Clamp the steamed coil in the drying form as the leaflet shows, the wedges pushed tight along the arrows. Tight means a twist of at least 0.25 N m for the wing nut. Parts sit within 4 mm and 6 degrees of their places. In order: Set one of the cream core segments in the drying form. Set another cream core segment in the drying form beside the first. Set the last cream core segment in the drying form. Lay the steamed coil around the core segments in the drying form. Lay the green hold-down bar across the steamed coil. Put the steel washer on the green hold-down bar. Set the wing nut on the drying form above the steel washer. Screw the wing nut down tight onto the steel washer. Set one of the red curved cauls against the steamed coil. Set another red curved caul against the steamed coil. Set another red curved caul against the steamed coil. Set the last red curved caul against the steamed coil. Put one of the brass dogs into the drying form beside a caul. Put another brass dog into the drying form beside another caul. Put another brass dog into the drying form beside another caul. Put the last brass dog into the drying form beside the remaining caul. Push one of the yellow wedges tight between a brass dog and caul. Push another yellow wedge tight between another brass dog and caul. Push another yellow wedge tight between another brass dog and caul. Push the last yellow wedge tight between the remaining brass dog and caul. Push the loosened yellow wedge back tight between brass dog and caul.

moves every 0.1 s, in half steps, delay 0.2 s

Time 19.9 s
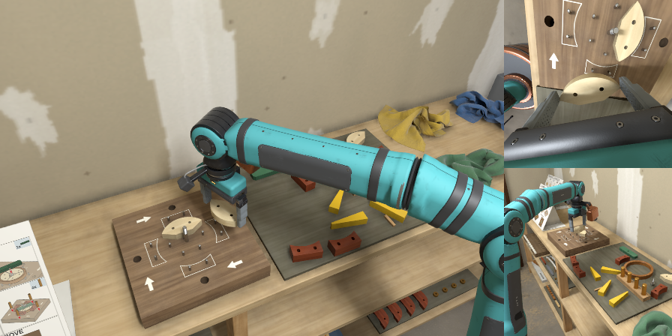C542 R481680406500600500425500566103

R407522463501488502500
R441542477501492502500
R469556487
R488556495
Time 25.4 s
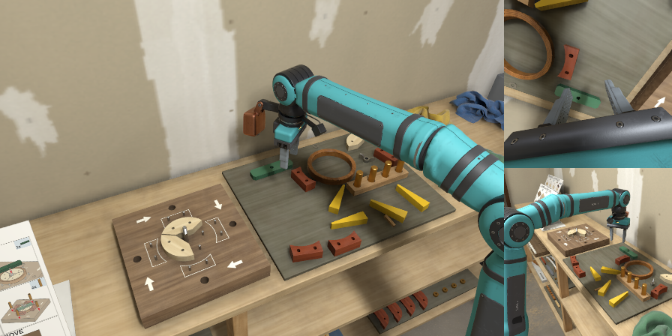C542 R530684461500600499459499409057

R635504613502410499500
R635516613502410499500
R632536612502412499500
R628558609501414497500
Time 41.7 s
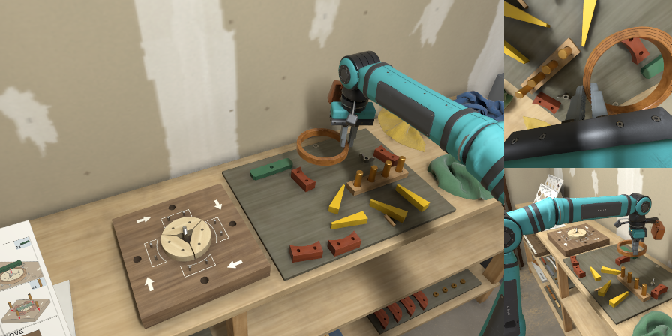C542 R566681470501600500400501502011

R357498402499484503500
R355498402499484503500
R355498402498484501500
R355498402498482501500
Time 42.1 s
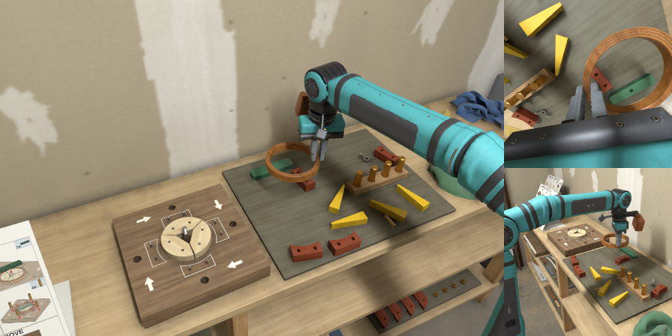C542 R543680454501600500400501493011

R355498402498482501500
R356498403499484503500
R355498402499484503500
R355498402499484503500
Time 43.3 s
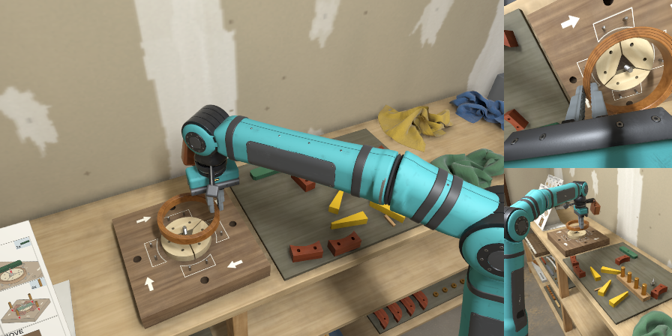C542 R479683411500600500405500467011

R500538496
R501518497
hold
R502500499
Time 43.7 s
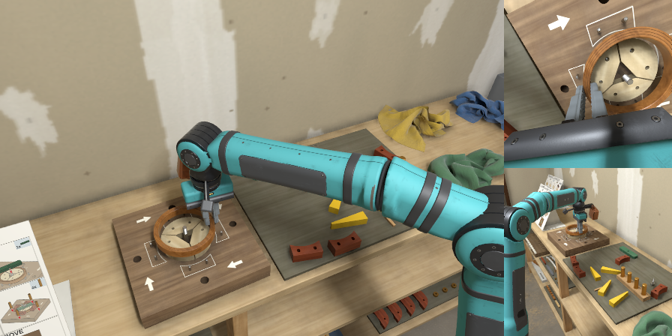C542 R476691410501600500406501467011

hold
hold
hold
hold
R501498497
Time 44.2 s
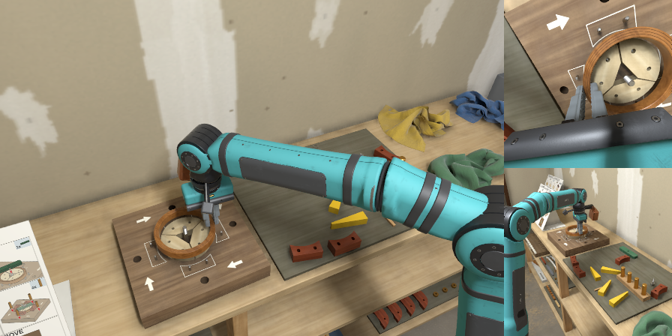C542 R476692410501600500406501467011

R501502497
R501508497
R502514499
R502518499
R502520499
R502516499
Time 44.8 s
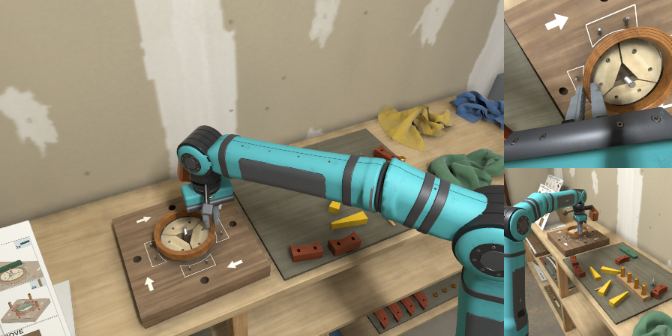C542 R476694410501600500406501467011

R501510497
hold
hold
R504498498
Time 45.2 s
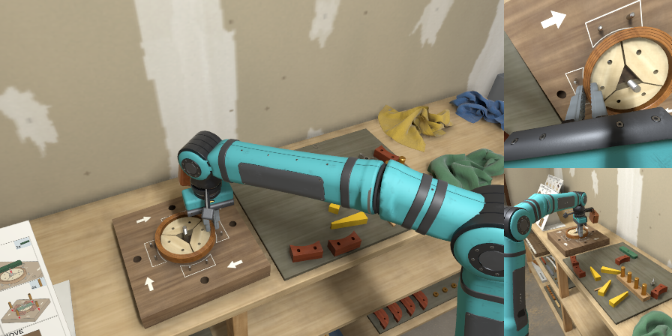C542 R476697410501600500406501467011

hold
hold
R502496499
hold
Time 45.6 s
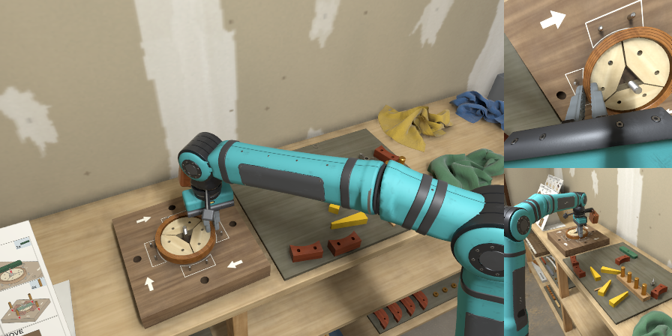C542 R476698410501600500406501467011

R502496499501500502510
R501496497501500502509
hold
hold
hold
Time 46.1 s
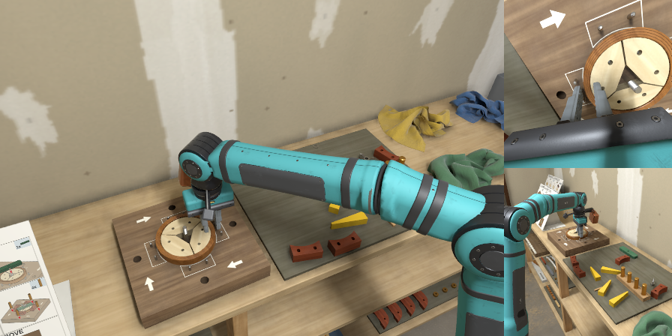C542 R476697410500600500406500467020

R504488498
R504476498
R504452500
R505436504500502500500
R513432516500510500500
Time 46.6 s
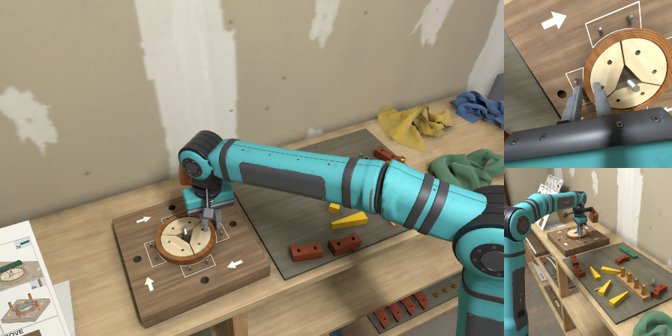C542 R476695410500600500406500467020

R522444534500522500500
R539464559500538500500
R551480582500552500528
R566492606500566500500
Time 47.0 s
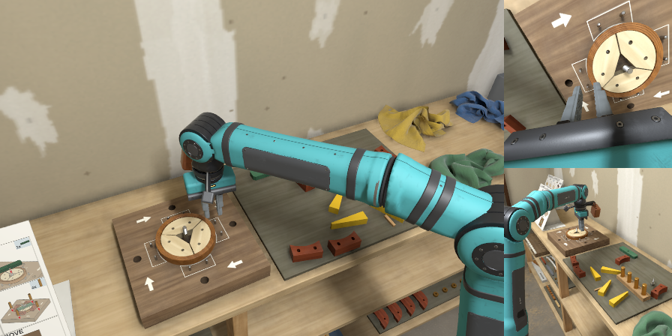C542 R478686412500600500404500471020

R577496622500576500500
R585500634500584500500
R588502639500586500500
R589516641500588500500
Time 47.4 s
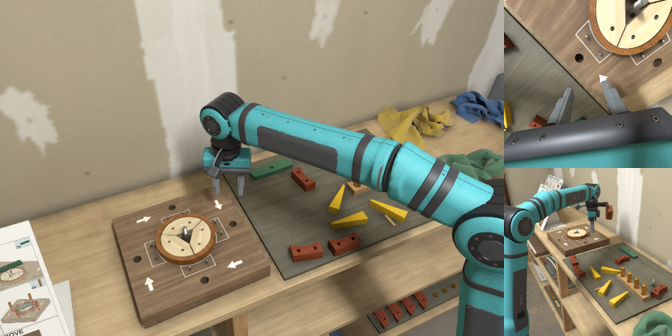C542 R489684431500600500401500511048

R587532642502588499500
R585556638502586499500
R581570631502582499500
R571572612502570499500
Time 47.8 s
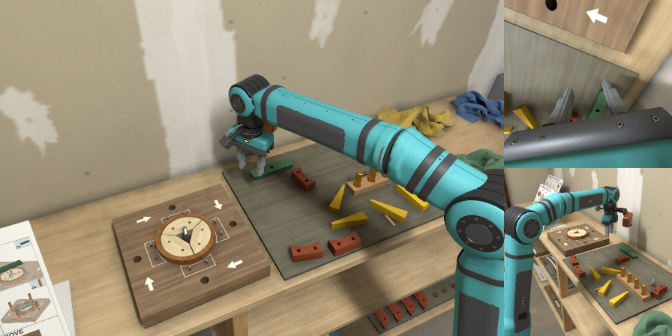C542 R503688455499600499419500558048

R559564593502558499500
R543544566502542499500
R529526543502528499500
R515510521
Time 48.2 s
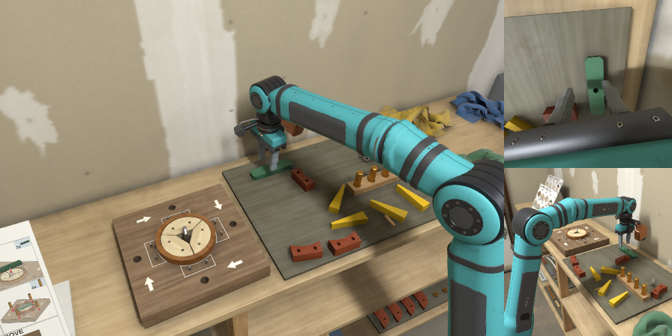C542 R514699473500600500448500585048

R509500509500506500500
hold
hold
R501498497
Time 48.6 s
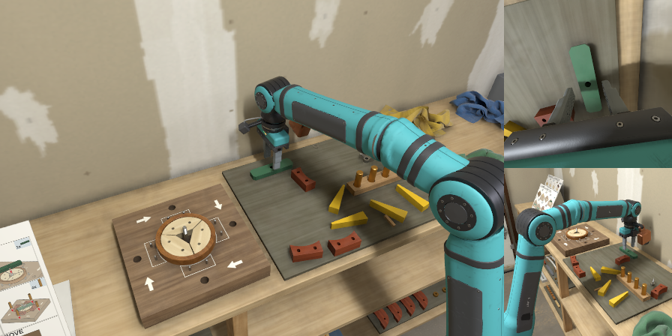C542 R516702478500600500456500590048

hold
hold
R502502499
R504510498
R504524498
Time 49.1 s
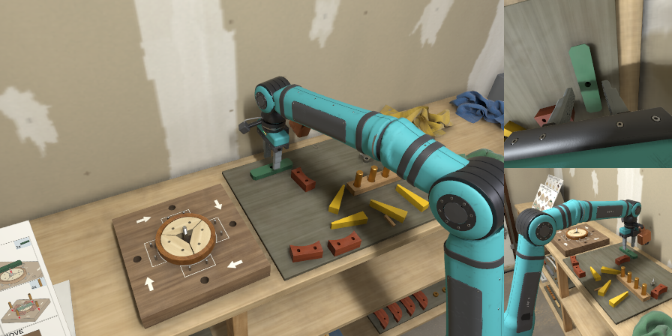C542 R516702478500600500456500590048

R503534496
R501532497
R502524499
R502512499
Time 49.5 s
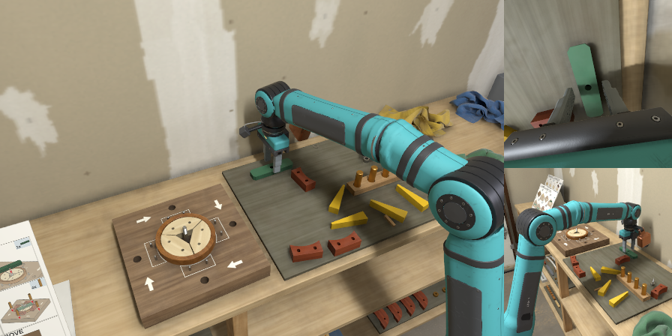C542 R517706477500600500456500590048

hold
hold
R501498497500500500460
R502498499500500500460
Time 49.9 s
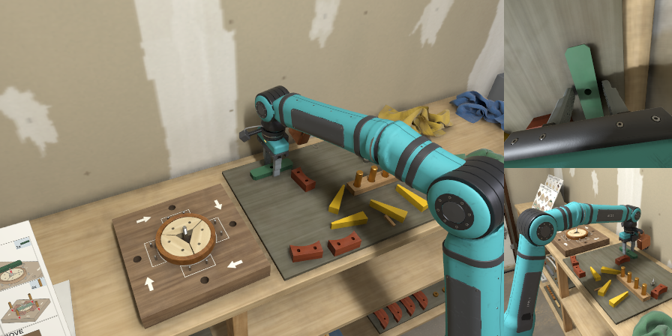C542 R517709477500600500456500590048

R502498499500500500460
R502496499500500500490
R502496499500500500490
R502496499500500500490
hold
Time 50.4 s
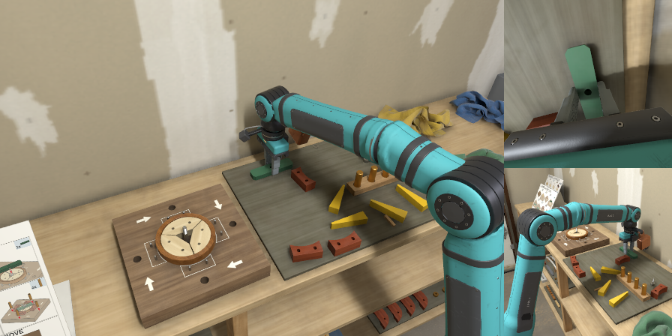C542 R516709478500600500456500590033

hold
R503498496
hold
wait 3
R502486499
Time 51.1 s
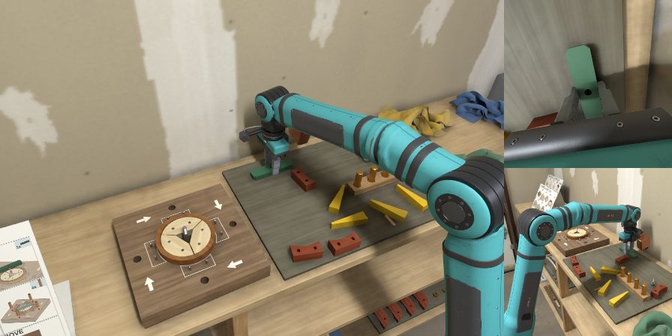C542 R517709477500600500456500590033

R502470499
R500440496
R494416488500498500500
R480394470500492500500
R464388449500484500500
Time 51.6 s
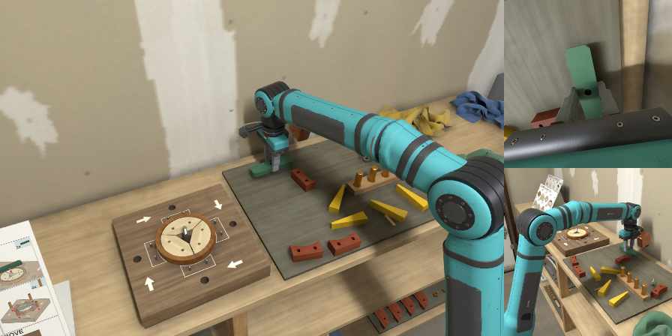C542 R516704477500600500456500590033

R444400421500476500500
R424420397500468500500
R407450377500462500500
R396472364500458500500
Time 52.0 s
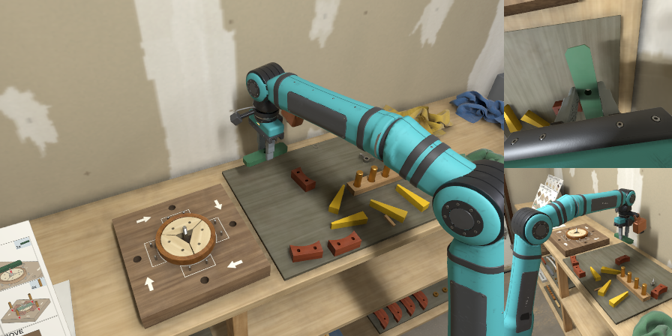C542 R510687468500600500448500585033

R393488357499458503500
R392496356499458503500
R392498356498456501500
R392498356498456501500
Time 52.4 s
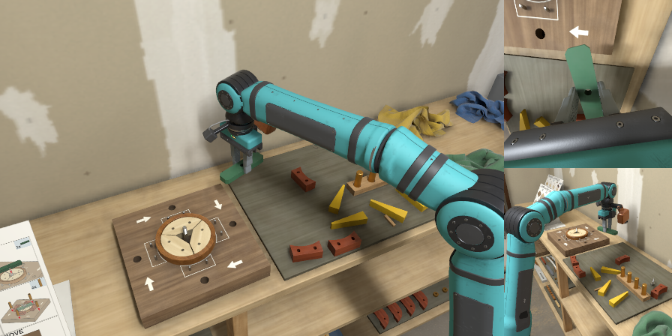C542 R492682446500600500429500571033

R393498357498456501500
R397500362498458501500
R410506378498464501500
R424514397500470500500
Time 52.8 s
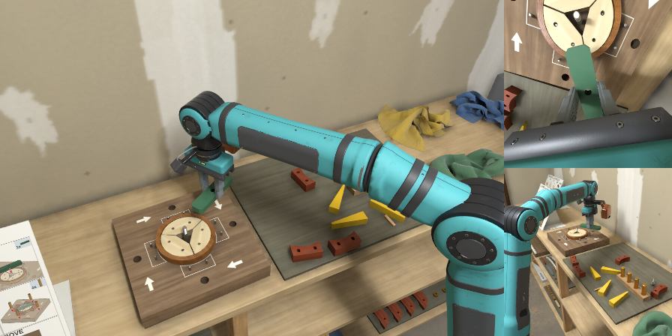C542 R474682423500600500414500551033

R445516425499478503500
R463512449499486503500
R482506473499492503500
hold
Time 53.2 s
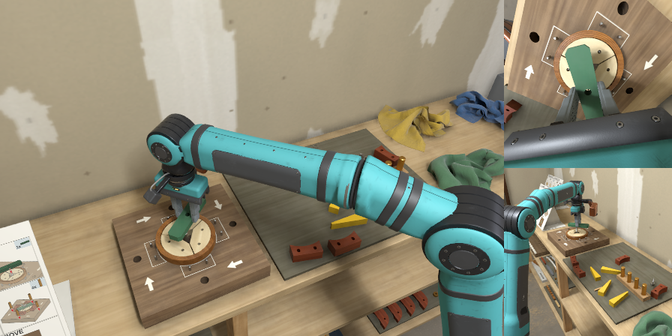C542 R462684406500600500406500535033

hold
R502498499500500500500
hold
hold
R504500498
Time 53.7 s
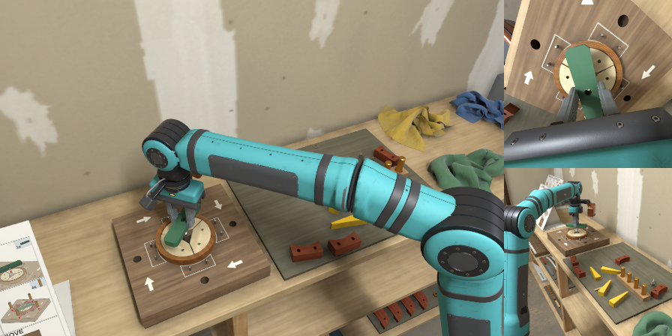C542 R460685404500600500406500533033

R504506495500498500500
R504514495
R503522496
R502528499
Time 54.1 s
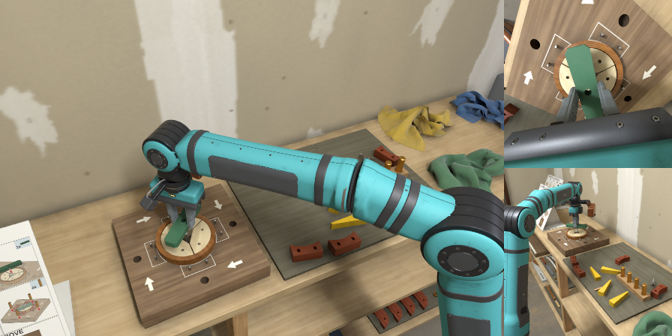C542 R460686404500600500406500533033

R502532499
R502532499
R504530498
R504524498
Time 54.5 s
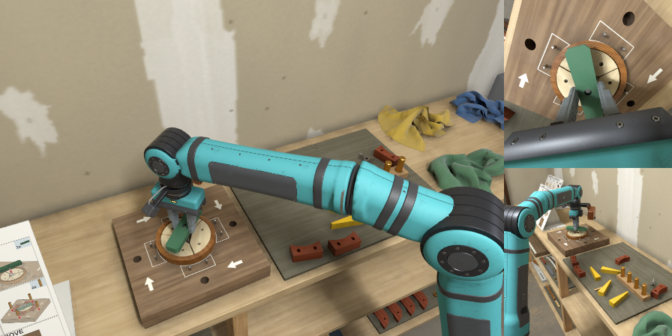C542 R460691404500600500405500533033

R504514498
R502506499
hold
hold
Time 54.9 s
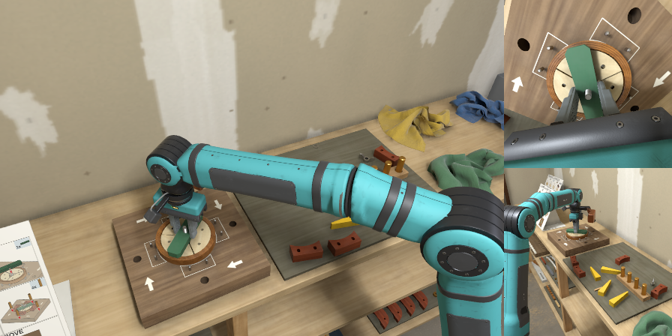C542 R461696404500600500405500533033

R502498499500500500510
R502498499500500500509
hold
hold
hold
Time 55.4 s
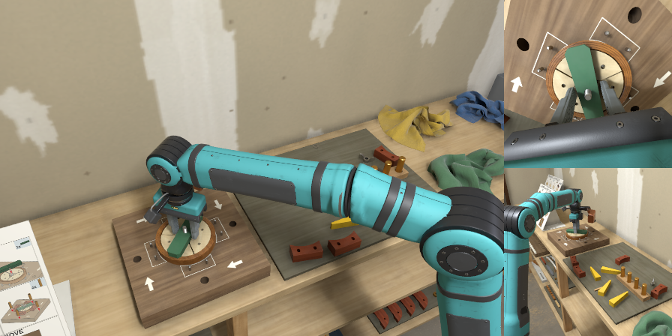C542 R461696404500600500405500533042

R503486496
R504472498
R505450502500502500500
R512436510500504500500
R528440528500510500500
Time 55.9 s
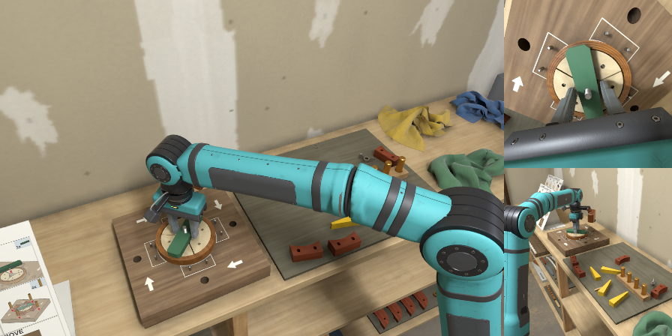C542 R461694404500600500405500533042

R549456547500514500504
R574476574500522500500
R595488597502528499500
R611494614503534501500
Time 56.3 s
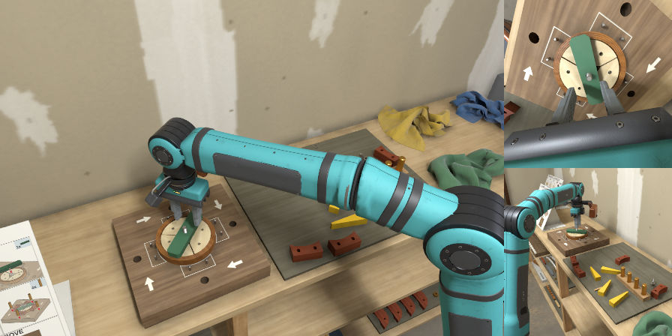C542 R464686408500600500407500537046

R621496625502538499500
R625498629500540500500
R626496631500540500500
R626498631502540499500
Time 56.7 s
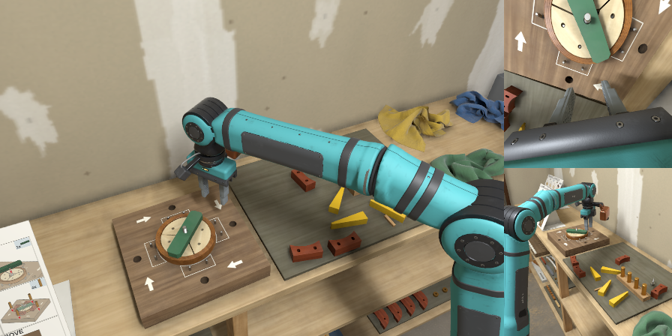C542 R480685426500600500415500553046

R626498631502538499500
R626498631502538499500
R626498631502538499500
R627498633502540499500
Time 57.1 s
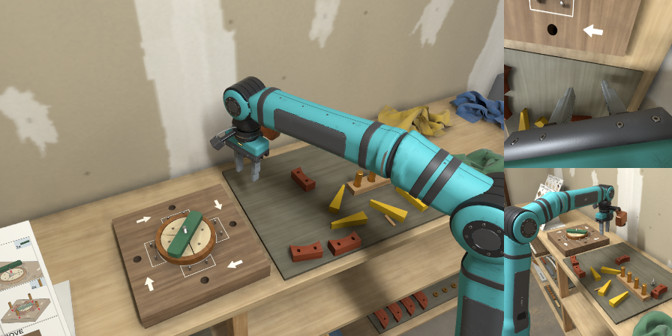C542 R501684448500600500429500571046

R627498633502540499500
R627504633502540499500
R626512631502540499500
R625532629502538499500
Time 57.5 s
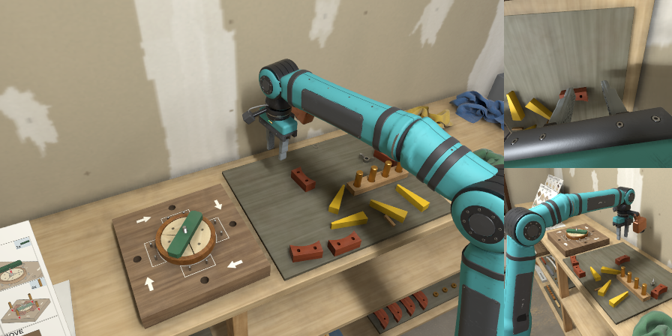C542 R521684470499600500447500585046

R621554625501538497500
R606572610501532497500
R590580591502528499500
R563568566502520499500
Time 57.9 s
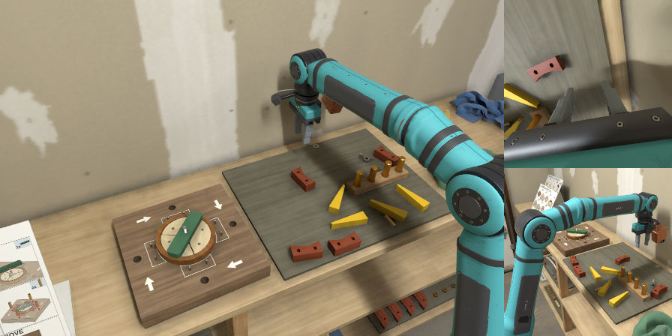C542 R542689491499600500467500594046

R544548542500514500500
R522524520
R511508508
R503500501502500499500
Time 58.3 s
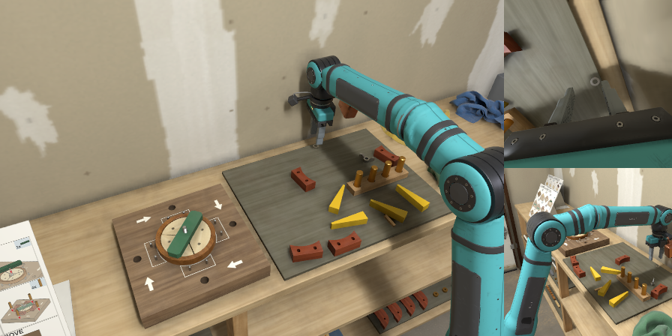C542 R554701505500600500480500598046

hold
hold
hold
R502502499500500500495
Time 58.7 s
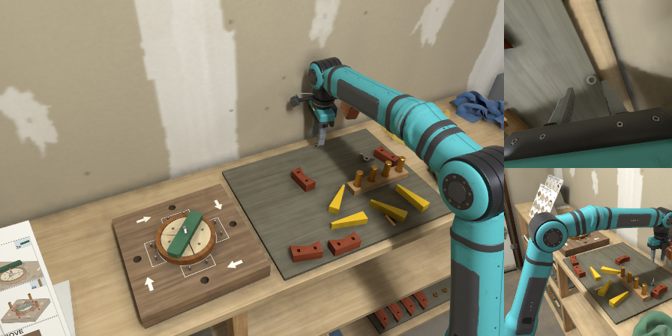C542 R555702506500600500481500598046

R502508499
R502520499
R501528497
R501534497
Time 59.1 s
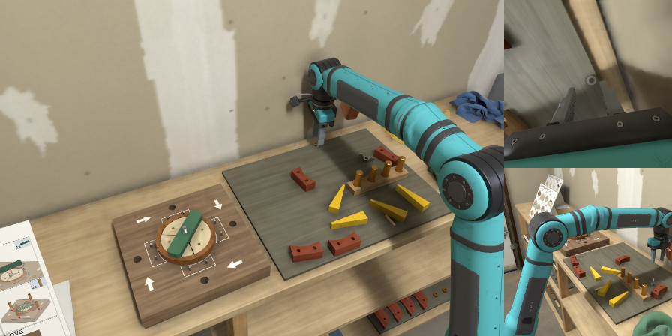C542 R555703506500600500481500598041

R501534497
R504528498
R504520498
hold
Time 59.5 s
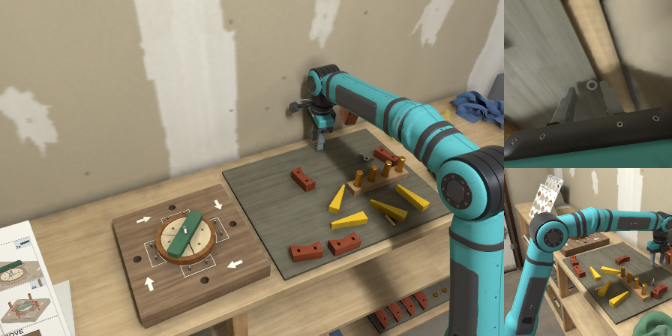C542 R555708506500600500481500598041

hold
R502500499500500500460
hold
hold
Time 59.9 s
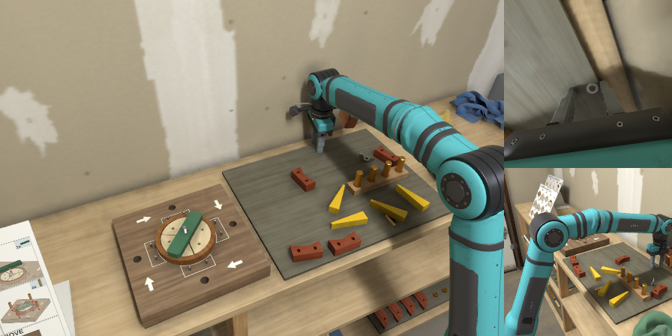C542 R555711506500600500481500598040

hold
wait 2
R502490499
R501474497
R497444495
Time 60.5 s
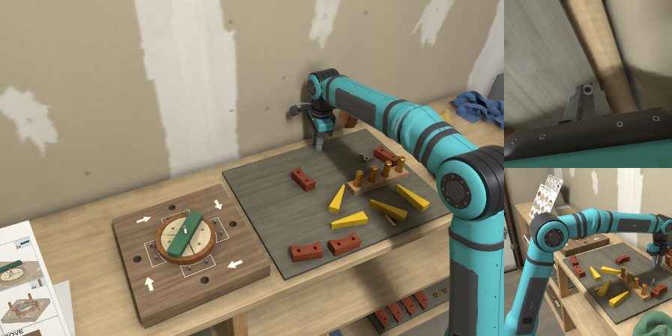C542 R555711506500600500481500598017

R492414488
R478392471
R460388453
R435398426
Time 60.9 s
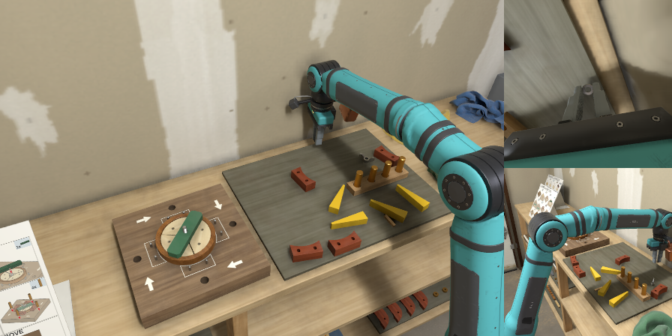C542 R554702505500600500481500598017

R412420404
R396450385
R385472373
R380488368
